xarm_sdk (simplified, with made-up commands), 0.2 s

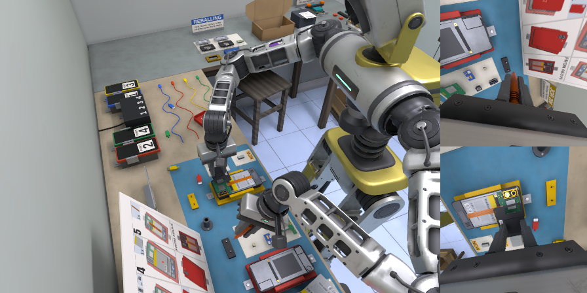R 429 -62 878, 0 0 -100, 99 16 0, 29. L 415 195 934, 44 -12 -89, 84 -29 45, 14. Base. Camera 523 553 1615, -12 -69 -71, -98 20 -3
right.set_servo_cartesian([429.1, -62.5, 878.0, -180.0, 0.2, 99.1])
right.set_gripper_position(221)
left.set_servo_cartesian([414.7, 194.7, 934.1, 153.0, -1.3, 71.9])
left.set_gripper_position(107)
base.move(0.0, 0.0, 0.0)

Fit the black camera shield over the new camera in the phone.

right.set_servo_cartesian([427.3, -39.3, 865.3, -180.1, 0.0, 99.1])
right.set_gripper_position(0)
left.set_servo_cartesian([414.4, 194.6, 934.5, 152.9, -1.3, 71.9])
left.set_gripper_position(0)
